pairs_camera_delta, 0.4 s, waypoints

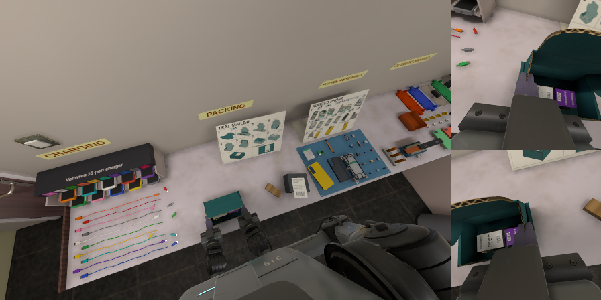R 94 310 807, -19 -38 91, 97 -23 11, 2. L -90 361 788, -25 -55 80, 95 -29 10, 2. Base. Head -20 69. Camera 1848, 0 -36 -93

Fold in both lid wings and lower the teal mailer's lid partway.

R: position x=+4 y=+21 z=+18 rotation rx=+14.4 ry=-3.8 rz=+2.1 grip=-1 | L: position x=+3 y=+21 z=+19 rotation rx=+14.4 ry=-3.8 rz=+1.4 grip=-2 | base forward=+0 left=+0 turn_left=+0.0
